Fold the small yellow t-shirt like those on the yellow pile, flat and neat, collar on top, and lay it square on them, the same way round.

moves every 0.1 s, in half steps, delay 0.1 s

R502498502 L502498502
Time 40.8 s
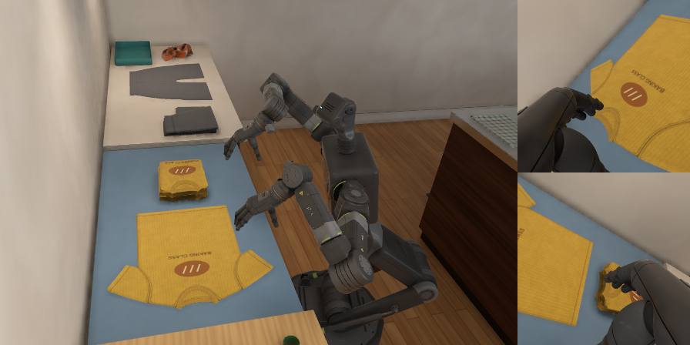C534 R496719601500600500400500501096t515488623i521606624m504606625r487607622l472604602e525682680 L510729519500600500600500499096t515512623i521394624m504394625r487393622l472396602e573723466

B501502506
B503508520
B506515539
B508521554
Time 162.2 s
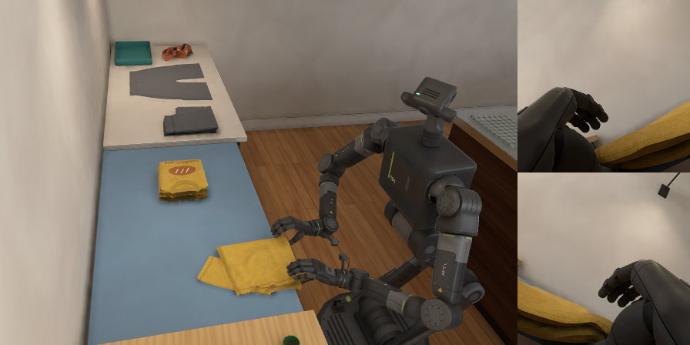C534 R534784563419541459459409490056t515507625i521577625m504579625r487579622l473580610e593760658 L544785520409541499541591510056t515490625i521418626m504421626r488417622l473422609e648763466

R504504502t500504500i500495500m500495500r500495500l500497500 L504504500t500496500i500505500m500505500r500505500l500504500
R502504502t500504500i500495500m500495500r500495500l500497500 L504504500t500496500i500505500m500505500r500505500l500504500
R502504500t500504500i500496500m500495500r500495500l500497500 L504504500t500496500i500505500m500505500r500505500l500504500
R502504500t500505500i500496500m500495500r500495500l500497500 Lt500496500i500505500m500505500r500505500l500504500e496496498
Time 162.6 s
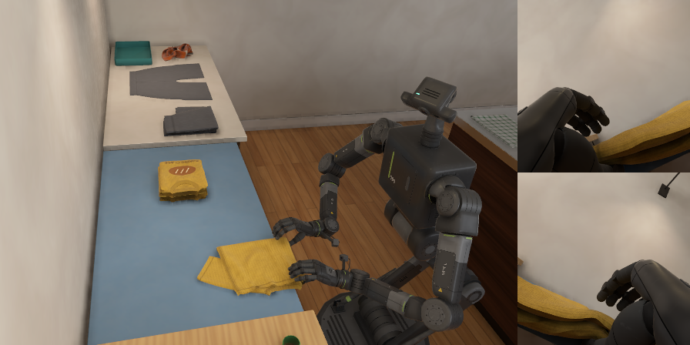C534 R535786563419541459459409490043t515512625i521570625m504571625r487572622l473576610e593760658 L545786520409541499541591510043t515485625i521425626m504428625r488424622l472427609e648764466

R504504500t500505500i500496500m500495500r500495500l500497500 L502504502t500495500i500506500m500505500r500506500l500505500
R504504502t500506500i500496500m500495500r500495500l500496500 L502502502t500495500i500506500m500505500r500506500l500505500
R502504500t500506500i501496500m500495500r500495500 L504506502t500494500i500506500m500505500r500506500l500505500
R502504500t500506500i501496500m500495500r500495500l500496500 L504504500t500494500i500506500m500505500r500506500l500505500
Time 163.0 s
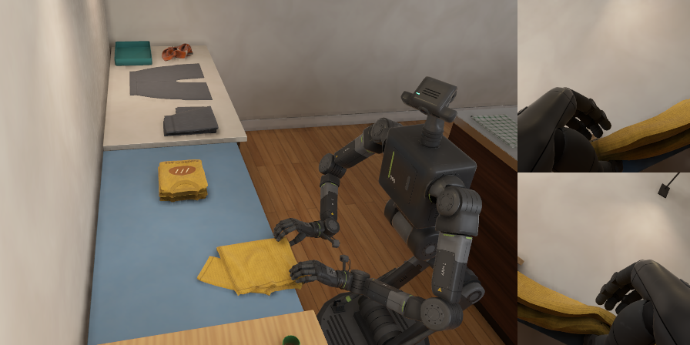C534 R535786563419541459459409490032t515518625i521566625m504566625r487567622l473572610e594761658 L546786521409541499541591510032t515480625i521431626m504433626r488431622l472433609e648763467

R504504500t500507500i500495500m500495500r500495500l500495500 L504504500t500494500i500506500m500505500r500506500l500506500
R504504500t500507500i500495500m500495500r500495500 L504504500t500494500i500506500m500505500r500506500l500506500
R504504500t500507500i500495500m500495500r500495500l500494500 L504504500t500494500i500506500m500506500r500506500l500506500
Rt499507500i500495500m500495500r500495500l500494500 L504504502t500494500i500506500m500506500r500506500l500506500
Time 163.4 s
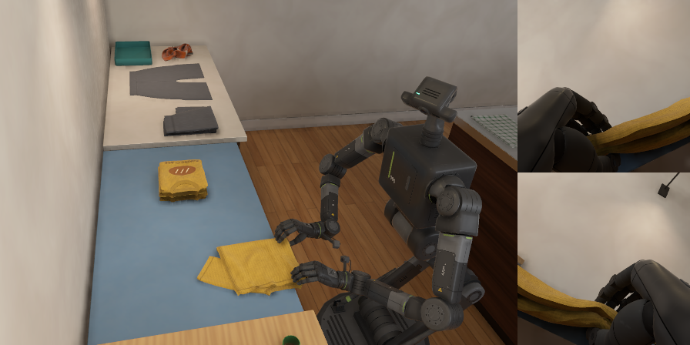C534 R536788563419541459459409490017t516527625i521559625m504559626r487559622l472565610e594761658 L547788521409541499541591510016t515472625i521440626m504441626r488440622l472441609e648764467

R504504500t499507500i500495500m500495500r500495500l500494500 L504504502t500494500i500506500m500506500r500506500l500506500
Rt500507500i500495500m500495500r500495500l500494500 L504504500t500493500i500507500m500506500r500506499l500506500
R504504502t500507500i500495500m500494500r500494500l500494500 L504504500t500493499i500507499m500506499r500506499l500506500
R502504502t500507499i500494499m500494499r500494500l500494500 L504504500t500492499i500508499m500507499r500506500l501505500
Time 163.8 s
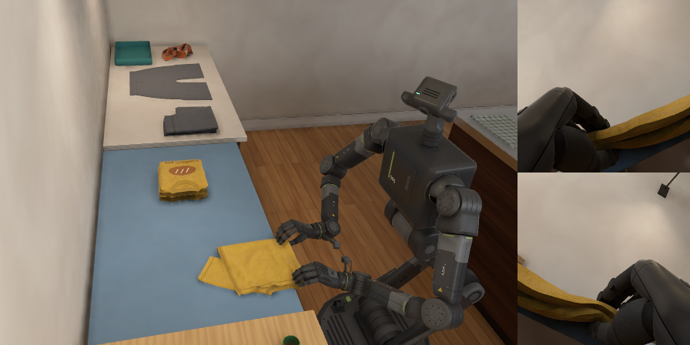C534 R537788563419541459459409490007t515533626i521555626m504555627r487553622l472557610e594761658 L548788521409541499541591510008t515468625i521445626m504446626r487447621l472449610e648764467

R504506502t500509499i500493499m500493499r500494500l500494499 L504504500t500496499i500508498m500507499
R504506500t500505498i500493498m500496498r500495499l500494499 L502506500t500495499i500504499m500503499r500505500
R504508500t500512497i499493498m500494497l500495500 L502506500t502479493i499512495m500507496
R502510500t502528490i498485494m501489495 L502506500t504464485i498519492m500510494
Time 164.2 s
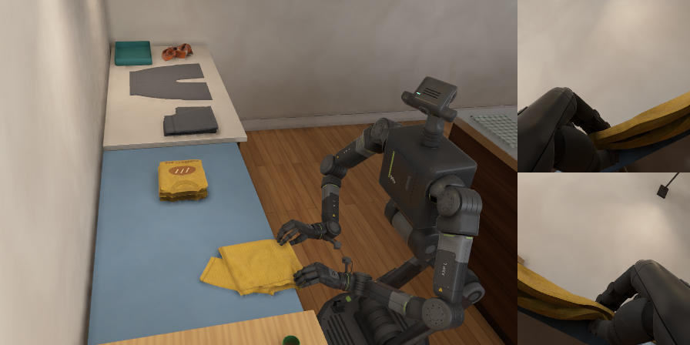C534 R537789564419541459459409491006t515532626i522553626m504554627r487549622l472551609e595761658 L548789521409541499541591510006t515469626i521447626m504448626r487452622l473451610e649764467

Rt505541481i497479490m501486493 Lt505455477i498524488m501513493
Rt505544477i497475488m501484492 L498502500t505457478
hold
hold
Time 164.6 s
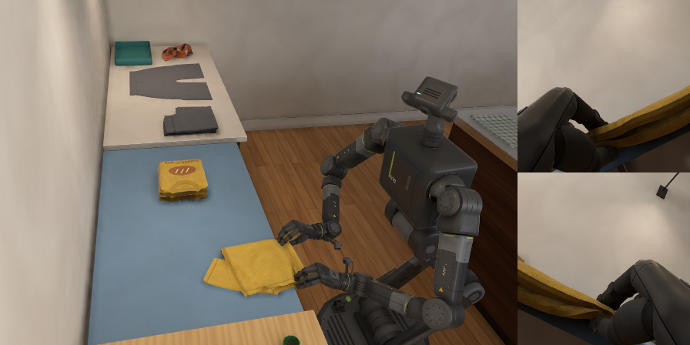C534 R538789564418540459460409491004t515535625i521554627m504555627r487549622l472549609e595762658 L549790521409541499541591510003t516466625i521447626m508448626r487453622l473451610e649764467

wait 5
R496500500502500496500 L498496500500500498500
R496494500 L496490500
R496486500503500494500 L496484498500500496500
R496480500501500492500e491490509 L494480497503500494500
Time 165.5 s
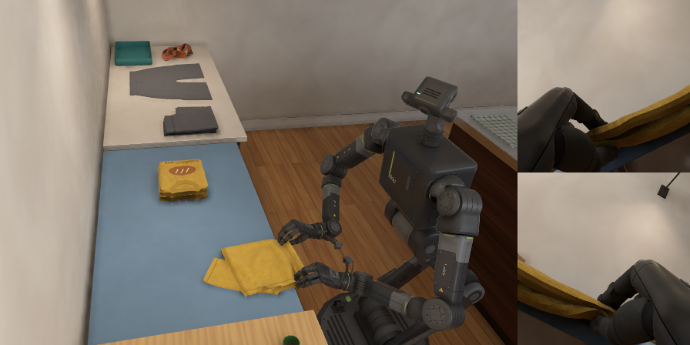C534 R538788564419542459459410490004t515536625i521554627m504555627r487549622l472549609e595761659 L549789521409542499542590510003t516466625i521447626m509448626r487453622l473451610e649764467

R494472499501500490500e489486513 L494476497503500490500
R494464499503500490500e489486513 L494470499503500490500
R494458499503500488500e490484515 L494464499503500488500
R492454497503500486500e489484513 L492460497503500486500
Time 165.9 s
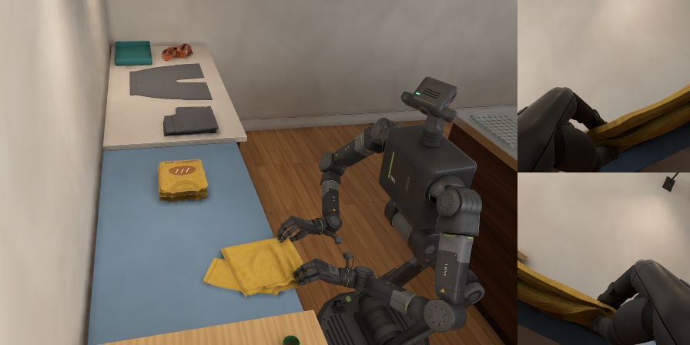C534 R537782563422549460452413488003t515536625i521554627m504554627r487549622l472549609e593758661 L548783521412548500548587512003t516466625i521447626m509448626r487453622l473451610e650762464

R488450497504500484500e485480513 L488454497504500484500
R486446497504500480500e479478510 L484448496504500480500
R482442496504500478500 L480444496506500479500
R478440496506500477500 L479442494506500477500
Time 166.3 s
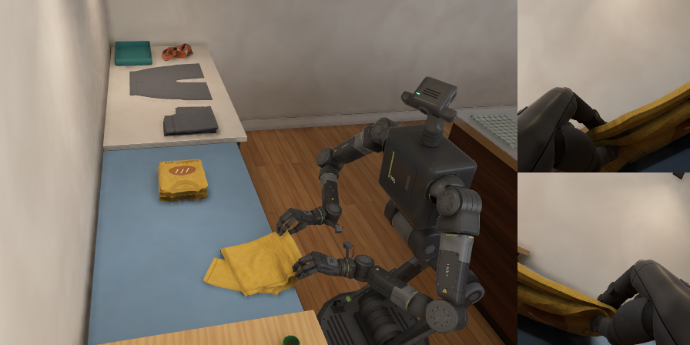C534 R535773563428558461443419486003t515536625i521554627m504554627r487549622l472549609e589754664 L545775520418558501557581514003t516466625i521447626m509448626r487453622l473451610e647759461

R477440494506500477500 L477442494507500475500
R477440494507500475500 L475442493507500475500e450468481
R477440494507500475500 L475444493507500475500
R477440494506500477500 L475444493506500477500
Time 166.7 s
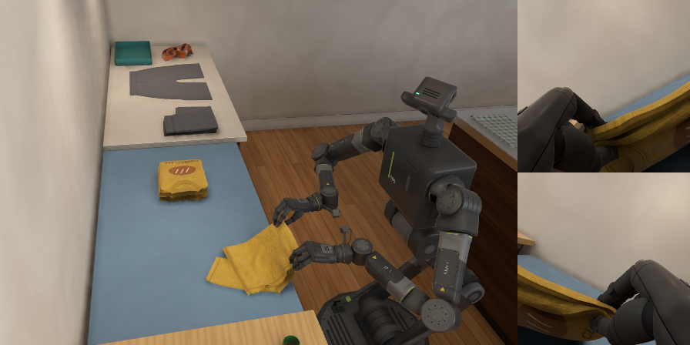C534 R531762562439570464430431483003t515536625i521554626m504554627r487548622l472549609e581748663 L541764519429570504570570517003t516466625i521447626m509448626r487453622l473451610e638753457

R479442494504500478500e453460485 L477444494504500478500
R478442496504500480500 L478442496504500480500
R480442496504500480500 L480442496504500480500
R480442496504500482500 L480442496506500482500
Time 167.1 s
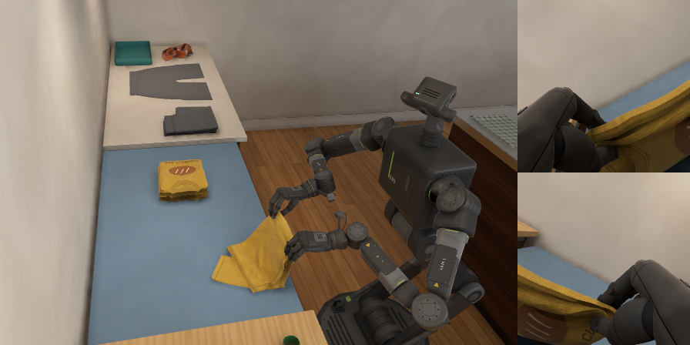C534 R526751561450580466421442481003t515535625i521553626m504554627r487548622l472549609e573741660 L537754518440580506579558519003t516466625i521447626m509448626r487453622l473451610e628747456

R481440494504500484500 L480442496506500482500e450460495
R481440494506500484500 L481442494504500484500e450458497
R482440494506500484500 L482442494504500484500e452458499
R482442496504500484500t506544477i498474488m501484492 L482442496504500484500e455462503
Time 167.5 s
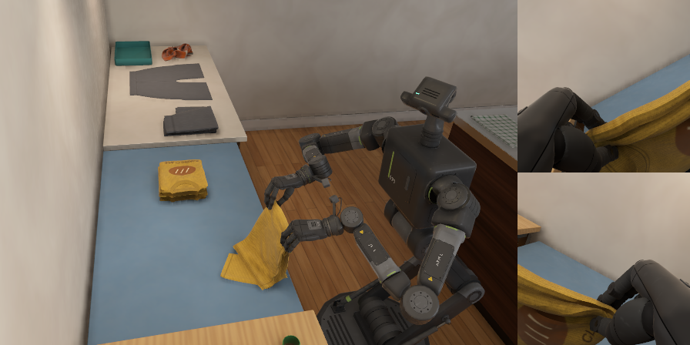C534 R522740560459586469415452479003t515535625i521553626m504554627r487548622l472549609e565733656 L533743517449586509585548520003t516466625i521448626m509448626r487453622l473451610e619739455

R482442496504500484500 L482442496504500484500e455460505
R482442496504500484500 L482442496503500486500e457460508
R482440496503500486500 L482442496503500486500e459460508
R482438496503500486500 L482440494505500486500
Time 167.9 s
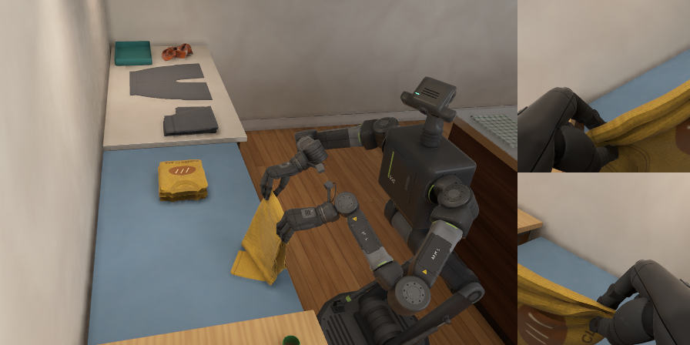C534 R519729559469590471410462478003t515534626i521552626m506553627r487548622l472549609e560725651 L529732517458590511590539522003t516466625i521448626m509448626r487453622l473451610e610732457

R482440496503500486500 L482440494503500486500
R484440494503500486500 L482440496503500486500
R484442496503500488500 L482440496503500486500
R484440496503500488500 L482442496503500488500
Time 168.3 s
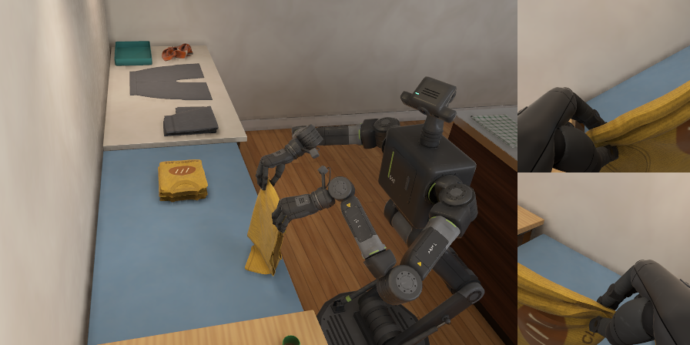C534 R516718558477594473407471477003t515534626i521552626m506553627r487548622l472549609e555717646 L526721516467593513593529522003t516466625i521448626m509448626r487453622l473451610e602723460

R482440496503500488500e483452474 L482440494503500488500
R482440494503500490500 L484440496503500488500
R484442496503500490500 L486440497503500490500
R486442497501500490500 L486442497503500490500
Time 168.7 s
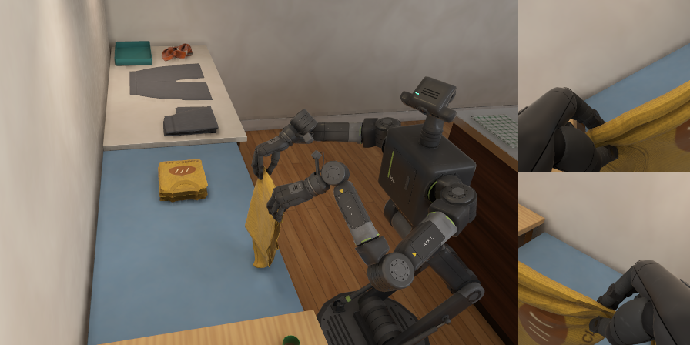C534 R512707557485596475405479477003t515534626i521552626m506553627r487548622l472549609e552708640 L522710515475596516595521523003t515466625i521448626m509448626r487453622l473451610e596714463

R484442496501500490500 L484442496501500490500
R484444496501500492500 L484444496501500492500
R486448497503500494500 L486448497501500494500
R488454497502502496500 L488452497503498494500
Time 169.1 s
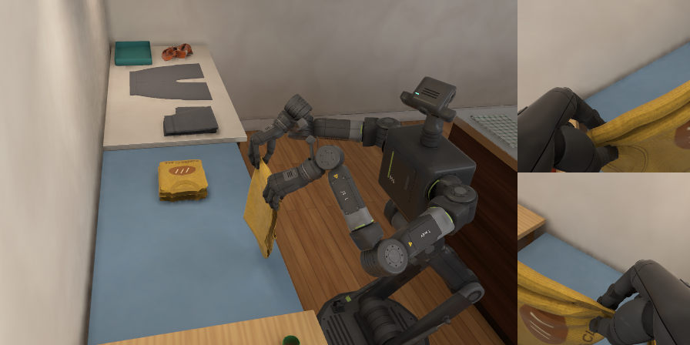C534 R509696556491597476404485476003t515534626i521552626m506553627r487548622l472549609e550700635 L519699514481597517596515523003t515466625i521448626m509448626r487453622l473451610e592706467

R490458497502500496500 L490458497
R492462499500500496500 L492462497500500496500
R494468499 L494468497
R496474500500500498500 L496472500500500498500
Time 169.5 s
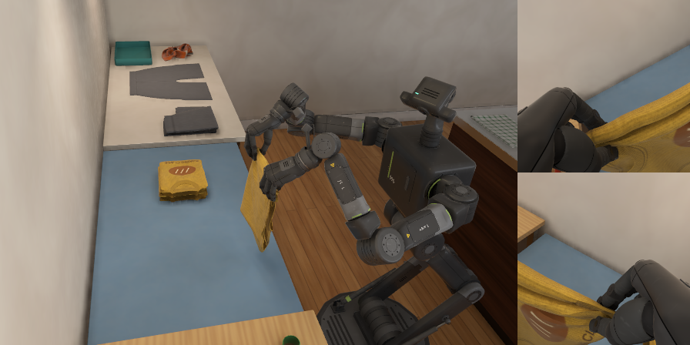C534 R506687556494597477403489477003t515534626i521552626m506553627r487548622l472549609e550694631 L516690513484597517597511523003t515466625i521448626m509448626r487453622l473451610e589699470

R496478500 L496478500
R498482500 L498482500
R500490500
hold
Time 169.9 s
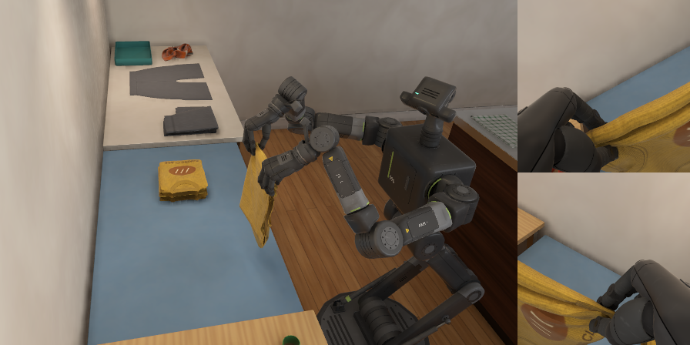C534 R505685556495597478403489476003t515534626i521552626m506553627r487548622l472549609e550692630 L516687513484597517597511524003t515466625i521448626m509448626r487453622l473451610e588697471

R502496500 L502498500500500498500
hold
hold
hold
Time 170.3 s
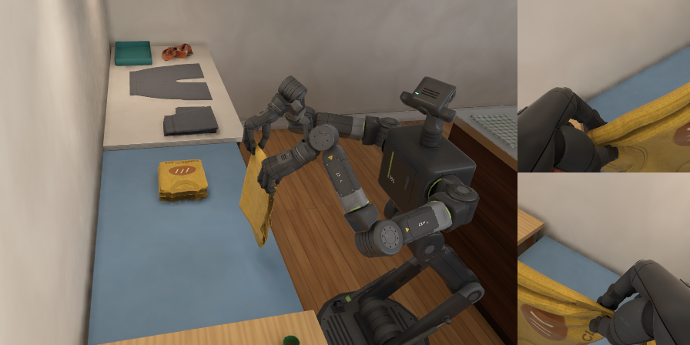C534 R505684556494597478403489477003t515534626i521552626m506553627r487548622l472549609e550692630 L516687513485597517597510524003t515466625i521448626m509448626r487453622l473451610e588697471

hold
hold
R506498501500500498500 L506496501
hold
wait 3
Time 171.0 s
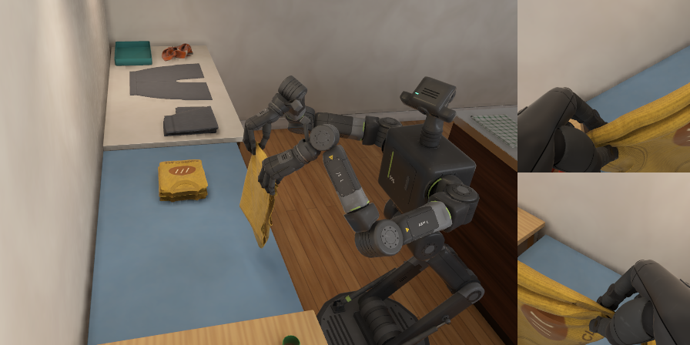C534 R506684556495597478403490477003t515534626i521552626m506553627r487548622l472549609e550692629 L516687513485597517597510524003t515466625i521448626m509448626r487453622l473451610e588697471

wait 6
B501499500
B503494500
L502498502 B506487500
R499498506 B509479500
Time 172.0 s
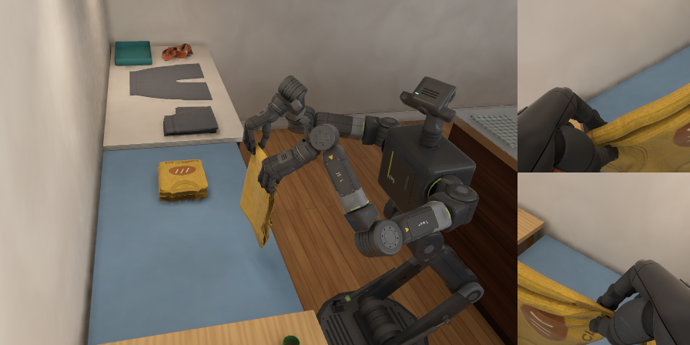C534 R504684557495597478403490476003t515534626i521552626m506553627r487548622l472549609e548692631 L514687515485597518597511524003t515466625i521448626m509448626r487453622l473451610e587697473

B512473500
B515466500
B518460500
B521454500
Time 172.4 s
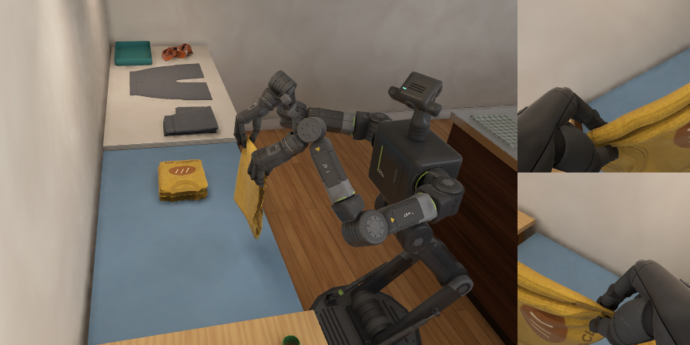C534 R495684569495597478403490477003t515534626i521552626m506553627r487548622l472549609e539692643 L506687526485597517597511524003t515466625i521448626m509448626r487453622l473451610e578697485

B523450500
B525445500
B527440499
B529437499
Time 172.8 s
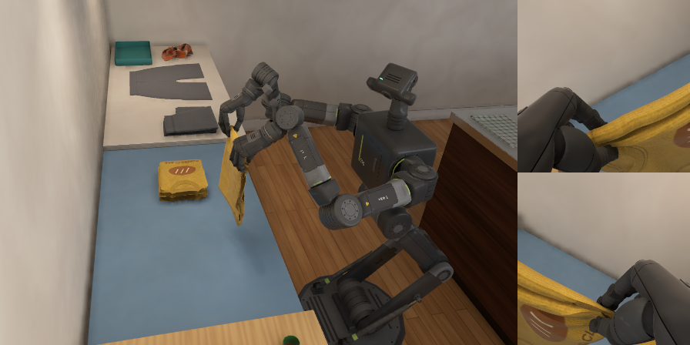C534 R480684588495597478403490477003t515534626i521552626m506553627r487548622l472549609e524692662 L490687545485597518597510524003t515466625i521448626m509448626r487453622l473451610e562697504

B530435500
B531433500
B531431500
B531431500
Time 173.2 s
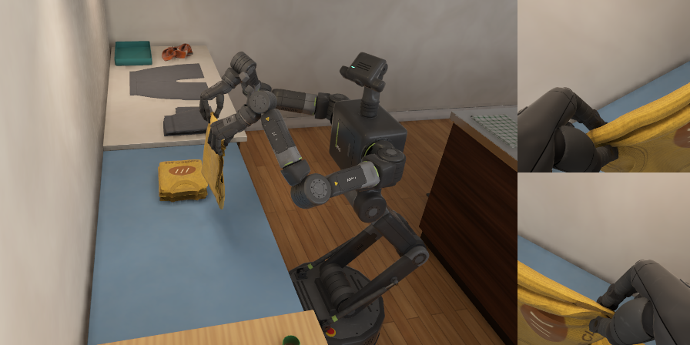C534 R461684612495597478403490477003t515534626i521552626m506553627r487548622l472549609e505692686 L471687570485597517597510523003t515466625i521448626m509448626r487453622l473451610e543697527

B531431500
B531432499
B530434499
B529436500
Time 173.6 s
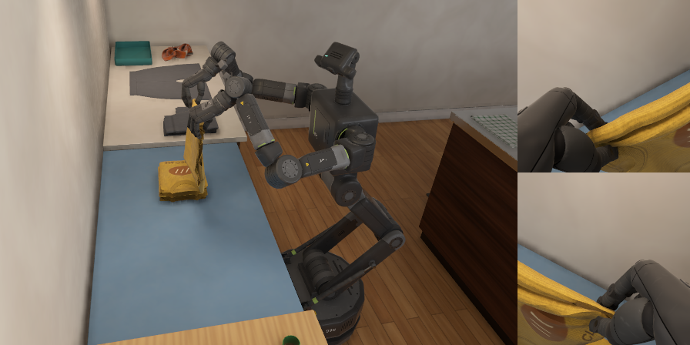C534 R442684637495597478403490477003t515534626i521552626m506553627r487548622l472549609e486692710 L452687595485597517597510523003t515466625i521448626m509448626r487453622l473451610e524697552

B527440500
B526443500
B524447500
B522453500
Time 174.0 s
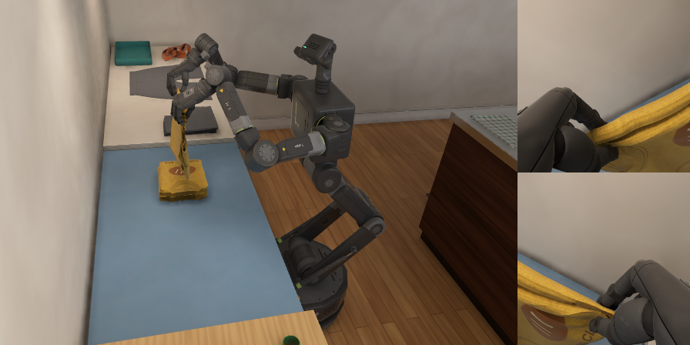C534 R425684658495597477403490477003t515534626i521552626m506553627r487548622l472549609e470692731 L436687615485597517597510523003t515466625i521448626m509448626r487453622l473451610e508697572

B519457500
B516464500
B514470500
B511478500
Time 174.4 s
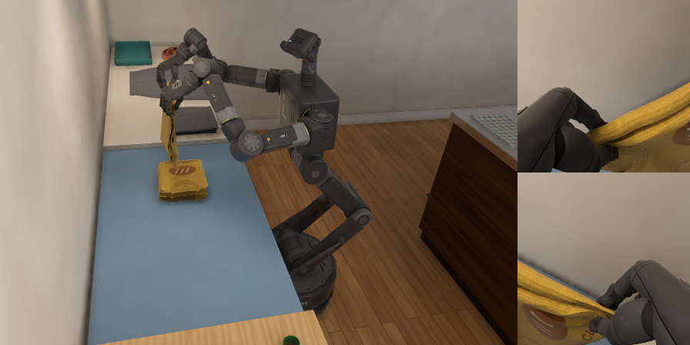C534 R415684672495597477403490477003t515534626i521552626m506553627r487548622l472549609e459691744 L425687629485597517597510523003t515466625i521448626m509448626r487453622l473451610e497697586

B507484500
L505498494502500500500 B504491500
hold
hold
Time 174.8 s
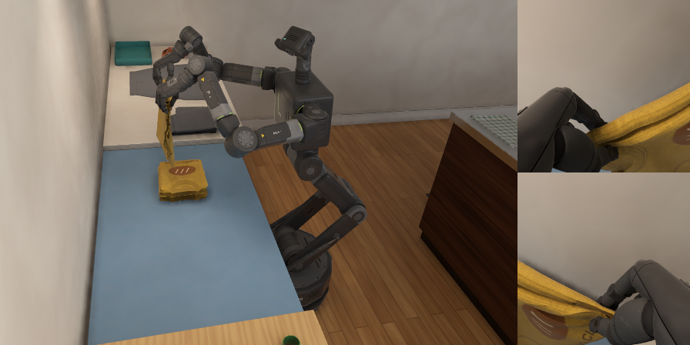C534 R412684675495597477403490477003t515534626i521552626m506553627r487548622l472549609e456691748 L422687633485597518597510523003t515466625i521448626m509448626r487453622l473451610e494697589

hold
hold
hold
hold
